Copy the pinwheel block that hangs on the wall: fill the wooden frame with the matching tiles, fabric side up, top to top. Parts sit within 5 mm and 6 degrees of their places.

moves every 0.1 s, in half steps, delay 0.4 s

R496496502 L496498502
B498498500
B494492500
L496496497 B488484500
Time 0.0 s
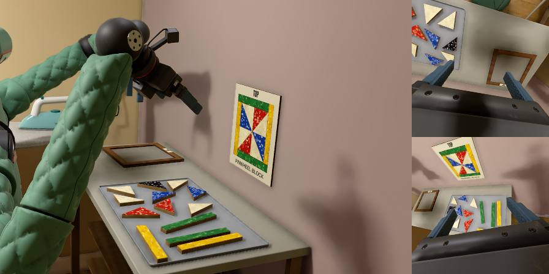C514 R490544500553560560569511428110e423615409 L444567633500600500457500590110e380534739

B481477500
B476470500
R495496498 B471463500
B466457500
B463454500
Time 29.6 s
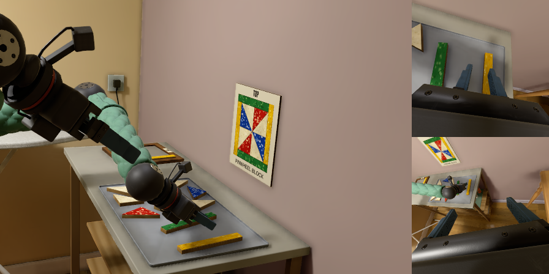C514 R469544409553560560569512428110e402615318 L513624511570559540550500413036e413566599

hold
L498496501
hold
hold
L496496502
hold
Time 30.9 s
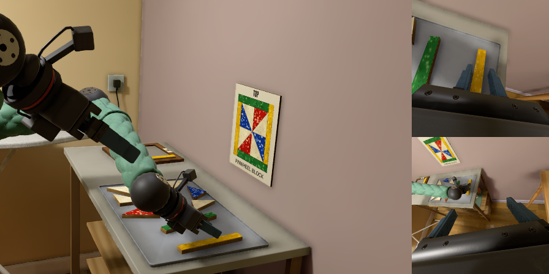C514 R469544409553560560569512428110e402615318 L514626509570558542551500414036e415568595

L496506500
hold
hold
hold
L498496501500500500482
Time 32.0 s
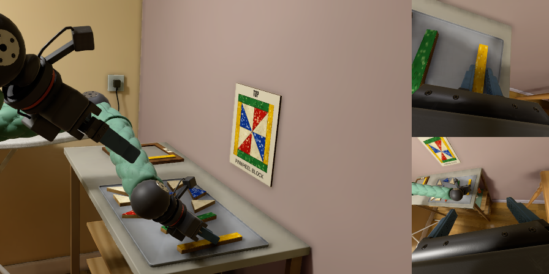C514 R469544409553560560569512428110e402615318 L514630509570559541551500414024e415570595

L478460546
L470460572e471478556
L463470589e462480569
L459478595e457488576
L459484599e453494578
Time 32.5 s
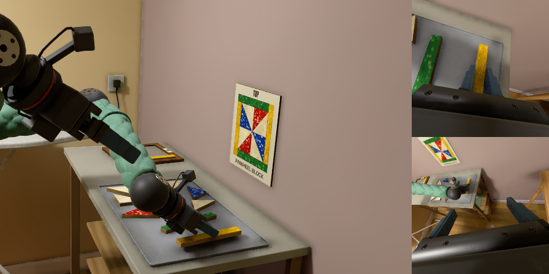C514 R469544409553560560569512428110e402615318 L512624514570559541551500414024e413567600

L460486597e451496574
L460490601e446500577
L459490599e441502577
L457490600e438502574
L457492600e436502570
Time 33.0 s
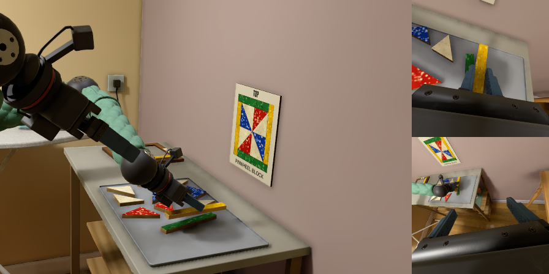C514 R469544409553560560569512428110e402615318 L502619539570559541551500414024e399562623

L459492599e434504567
L459494599e431506564
L457496600e426510564
L459496599e425510560
L461494599e423508557
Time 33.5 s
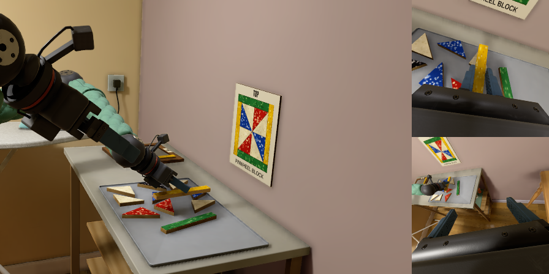C514 R469544409553560560569512428110e402615318 L492617566570559541551500414024e380561644

L459496599e421512553
L458496598e420512550
L459496599e418512546
L459496599e418514542
L458498598e420514536
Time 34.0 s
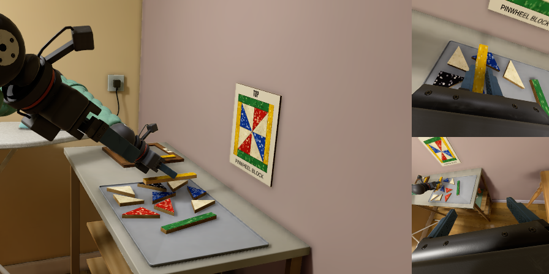C514 R469544409553560560569512428110e402616318 L481617594570559541551500414024e357563662

L457498600e415520536
L458498602e415518532
L458500602e417516526
L457500600e418520524
L458498598e423520519
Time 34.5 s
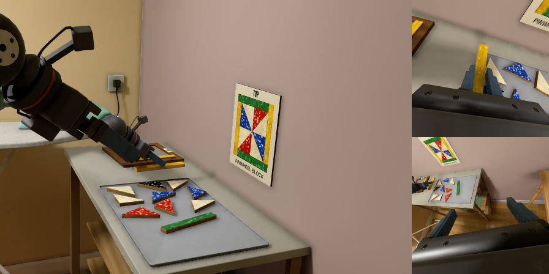C514 R469544409553560560569512428110e402616318 L469617623570559541551500414024e332566673

L459500599e424520517
L459500599e426520513
L459502599e429516509
L458502598e432514506
L458502598501500497500e437518503
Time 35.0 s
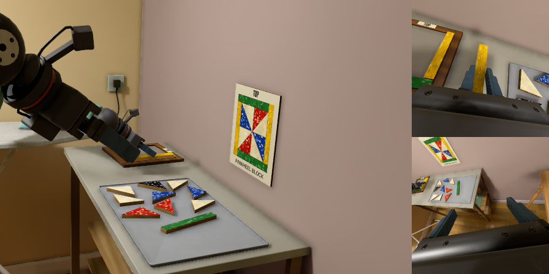C514 R469544409553560560569512428110e402616318 L459618647570559541551500414024e308571680

L459502599e439518503
L459502599e447516501
L457504600e451514499
L458506598
L460506597
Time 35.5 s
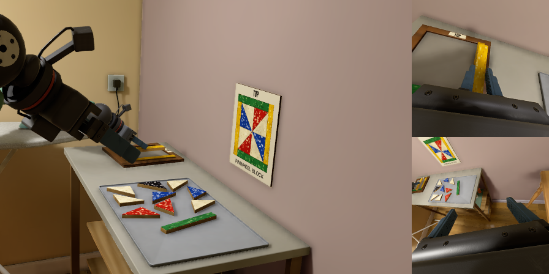C514 R469544409553560560569512428110e402616318 L449619674570558541551499414024e288575681

L462508591
L463510584
L472512567e481504498
L479512548
L487508528
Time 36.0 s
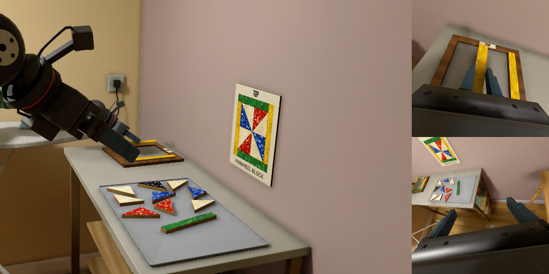C514 R469544409553560560569512428110e402616318 L438621701570558541551499414024e273580681

L493506514
L495502504
hold
hold
hold
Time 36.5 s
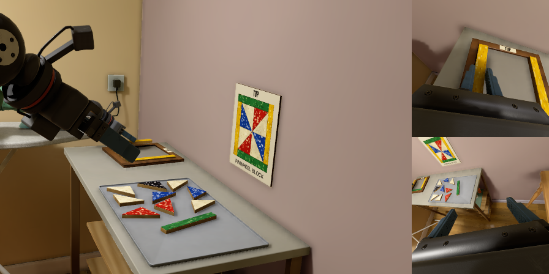C514 R469544409553560560569512428110e402616318 L434625713570558541551499414024e269582680

hold
hold
L499498498
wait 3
L496500497
L496504495501500502500
L496508495
L499510498
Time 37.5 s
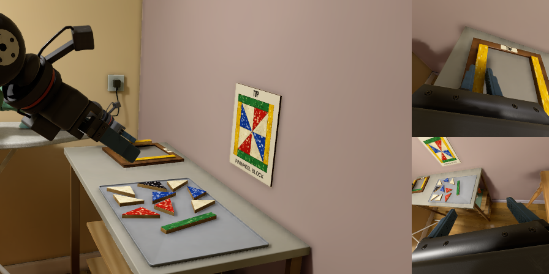C514 R469544409553560560569512428110e402616318 L433625713570558541551499414024e269582680

L502506499
L504502498
L503502496
L499506498
L496506500
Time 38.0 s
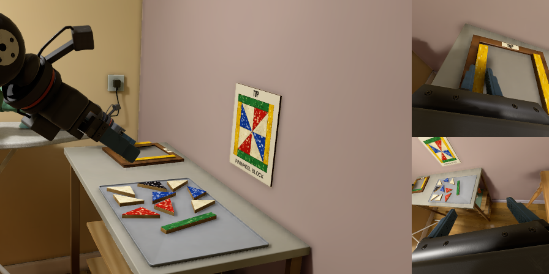C514 R469544409553560560569512428110e402616318 L433628712570559541551500414024e270582680

L492504502
hold
hold
hold
L497498499498500501512
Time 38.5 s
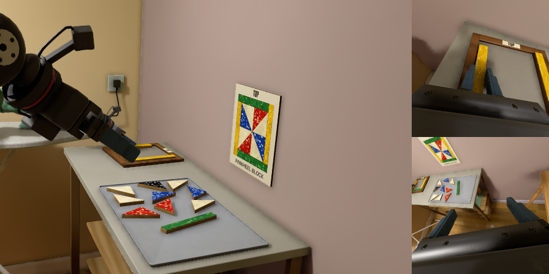C514 R469544409553560560569512428110e402616318 L433629712570559541551500414024e270583680

hold
hold
hold
L499494498
L500486496
L503476488
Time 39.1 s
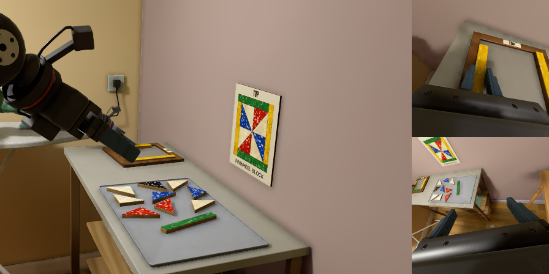C514 R469544409553560560569512428110e402616318 L433630712569559541551500414036e269583680

L513470463
L524470435e530482503
L532474414500498500500e542480504
L537478400500496500500e555480505
L537488400500496500500e562482504
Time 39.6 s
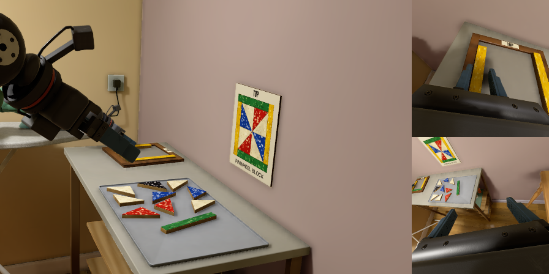C514 R469544409553560560569511428110e402616318 L434627710569559541551500414036e270582680

L537488400
L535490401500498500500
L536492399500496500500e575480500
L537494402
L537492402498498501500
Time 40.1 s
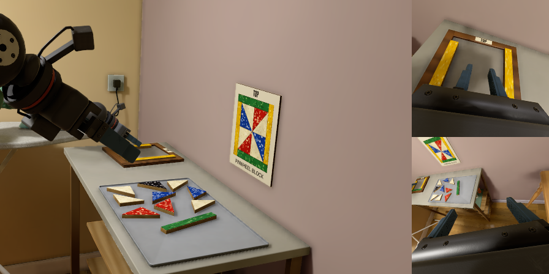C514 R469544409553560560569512428110e402616318 L443622685568559543553500415036e283577681

L538494398498498501500e591484492
L537496400500496500500e592478489
L537494400e596476483
L536496399500498500500e599482479
L536496403498496501500e598486478
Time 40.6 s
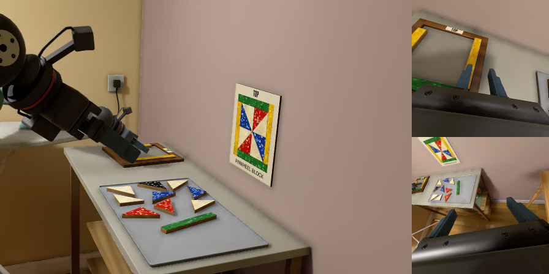C514 R469544409553560560569512428110e402616318 L454620658567560544555500417036e303573680

L537496400e603484471
L535498401500498500500e602486467
L535496401500498500500e602490462
L536496399500498500500e607490455
L536500403498496501500e602492453
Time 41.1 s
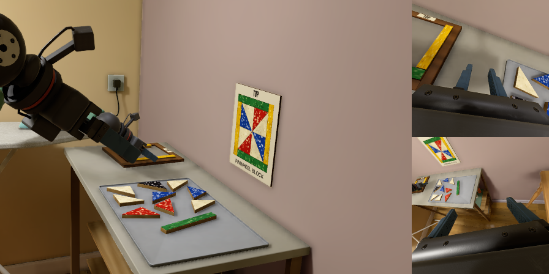C514 R469544409553560560569512428110e402616318 L464619631565560546558500418036e328567675

L537498400e605492445
L535498401500498500500e599494444
L536498399500498500500e600494436
L537500400500496500500e600500432
L537500400e595502430
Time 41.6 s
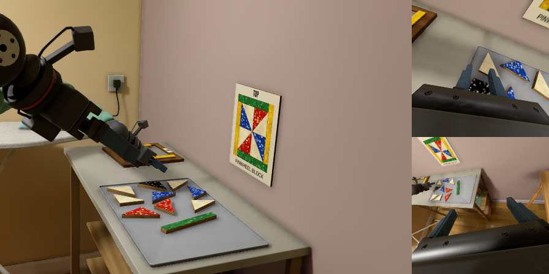C514 R469544409553560560569512428110e402616318 L475620604564561548560500420036e354564663

L537502400500498500500e593504425
L535502401500498500500e587506423
L535502401498496501500e586508417
L535502401e581510415
L536504403500498500500e575510415
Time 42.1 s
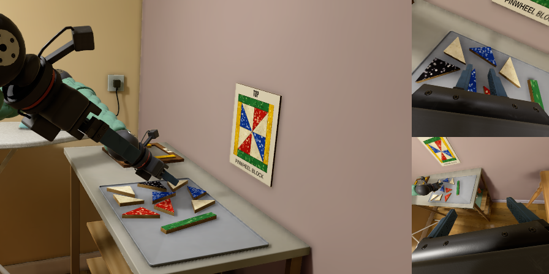C514 R469544409553560560569512428110e402615318 L485620576562561549562500422036e378562646

L531506412500498500500
L527508423
L518510445499498498500
L514508460
L506504480500500500500
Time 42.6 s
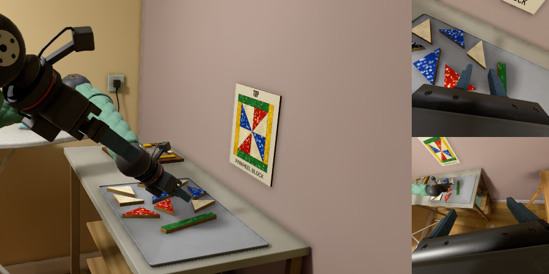C514 R469544409553560560569512428110e402615318 L496622549560561551564500424036e398563624

L500502491
hold
L498500501
L498498501
hold
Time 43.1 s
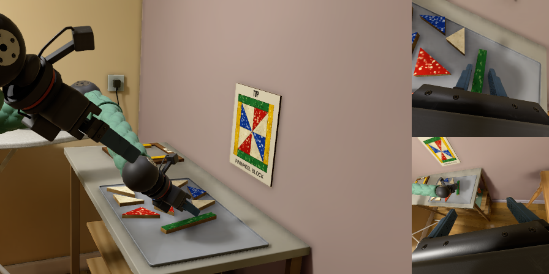C514 R469544409553560560569512428110e402615318 L500625538559562552566500424036e404566616

hold
hold
L496496502
L495496503
hold
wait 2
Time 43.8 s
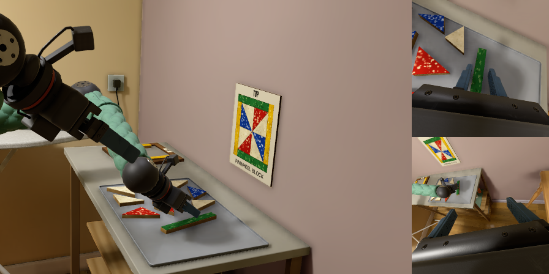C514 R469544409553560560569512428110e402615318 L500625537560562552565500424036e404566616

L498504501
L498510501
L497516499
L497518499
L496514500
L496506502e505506493
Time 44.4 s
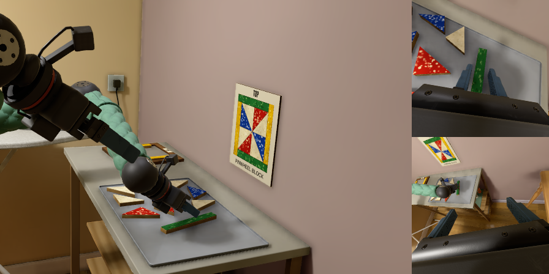C514 R469544409553560560569512428110e402615318 L500626537560562552565500424036e404567616

L498500501e506502490
L498498501
hold
hold
L498496501500500500482
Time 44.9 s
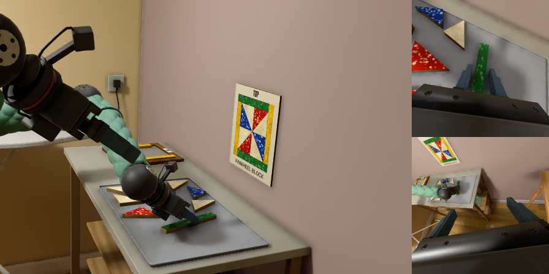C514 R469544409553560560569512428110e402615318 L500630537560562552565500424036e405568616

hold
hold
hold
L496494502
L496484502
L495472509
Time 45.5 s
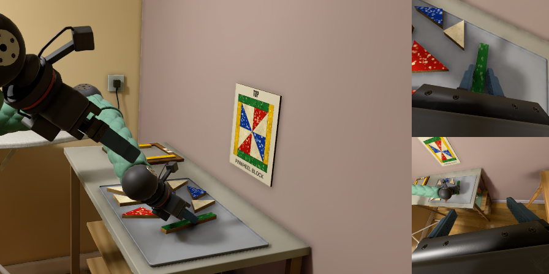C514 R469544409553560560569512428110e402615318 L500630537559562552565500424024e405568616

L491462531499508498490
L487458557499518498500
L482462582500524500500e437482581
L480472592500526500500e425488589
L478480597500528500500e416498593
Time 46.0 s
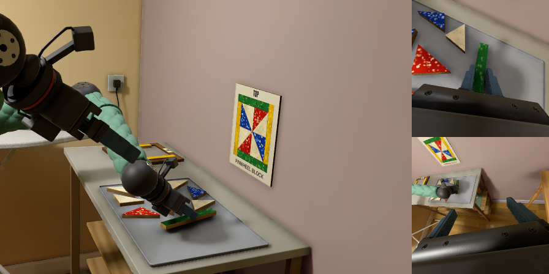C514 R469544409553560560569512428110e402615318 L499626540561561550564500423024e402566619

L478486597500530500500e411506591
L479486594500530500500e408510586
L477488600500530500500e404514582
L477492600500528500500e404514573
L478492597500528500500e403516566
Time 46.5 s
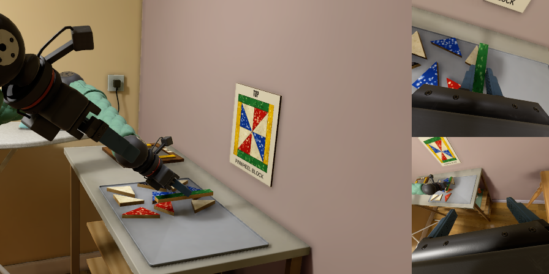C514 R469544409553560560569512428110e402615318 L494619564571561534542500409024e380562644

L479492599500530500500e402516560
L477494595500530500500e405514552
L476496598500528500500e410510543
L477496600499528498500e412508538
L479494599499530498500e421504529
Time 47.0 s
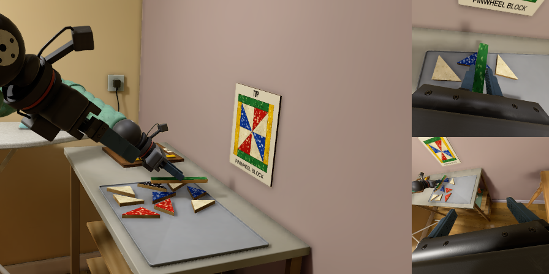C514 R469544409553560560569512428110e402616318 L489617591578562513516501401024e351565665

L477496600500530500500e429502523
L476496598500530500500e442506517
L478496593500528500500e451512514
L478498593500528500500e458526514
L478500593500528500500
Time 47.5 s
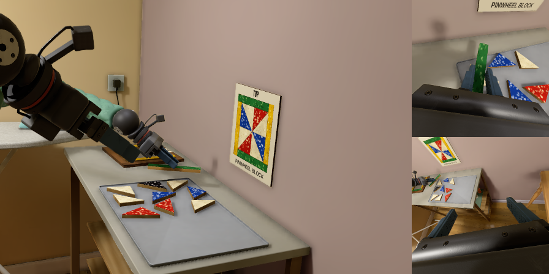C514 R469544409553560560569512428110e402616318 L483617617578561491489500401024e326566675

L478500593500528500500
L477502595500528500500
L477502595502530499500
L477500595502530499500
L475502596499530498500e513534500
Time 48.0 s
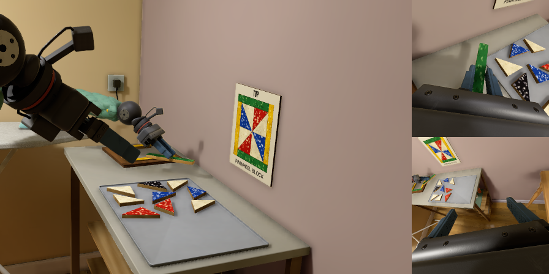C514 R469544409553560560569512428110e402616318 L478617643573562471463500407024e313575679

L475502596499530498500
L475502601502530499500
L476506598502530499500
L478508597500528500500
L478508597500528500500
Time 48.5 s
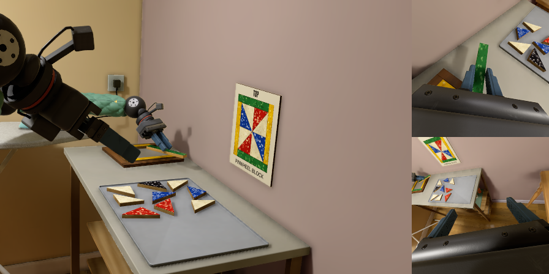C514 R469544409553560560569512428110e402616318 L472618669563561452439500421024e311586680

L478510588503526501500e574508483
L479512581503524501500e585504479
L484512563500520500500e580504477
L488514545500514500500
L492510526503508501500
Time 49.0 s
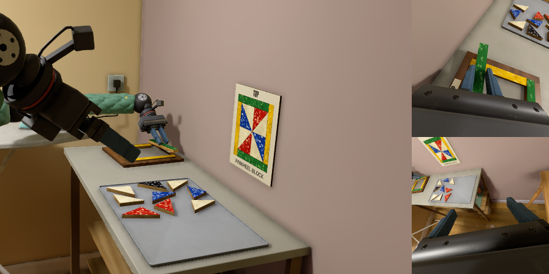C514 R469544409553560560569512428110e402616318 L466621696548561437420500440024e324590678

L496506511
L496502502
hold
hold
hold
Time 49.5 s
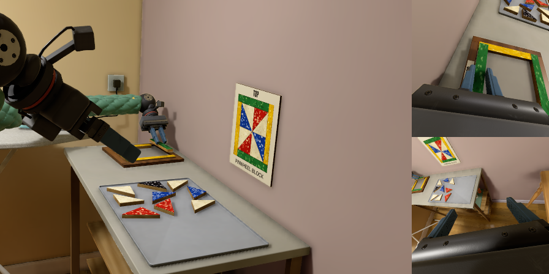C514 R469544409553560560569512428110e402616318 L464625707540561432414500450024e335591675

hold
hold
hold
L499496498
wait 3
L497502499
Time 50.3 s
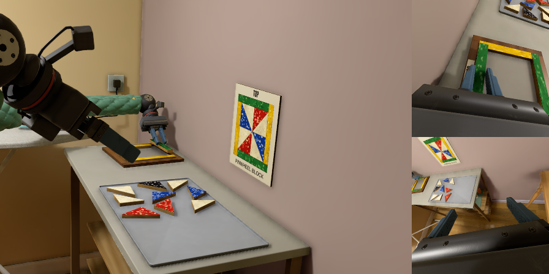C514 R469544409553560560569512428110e402616318 L464625706540562432414500449024e335591675

L498506501
L498510501
L497510499
L496506495
L495502494
L496504495
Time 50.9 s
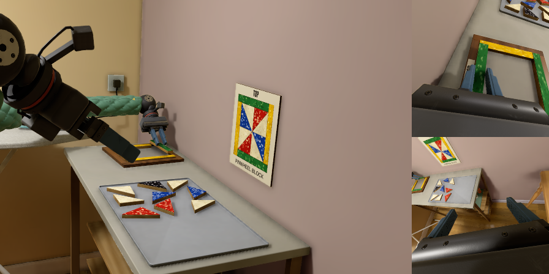C514 R469544409553560560569512428110e402616318 L464626706540562432414500449024e336592674

L496508500
L497508504498502501500
L498504505
hold
hold
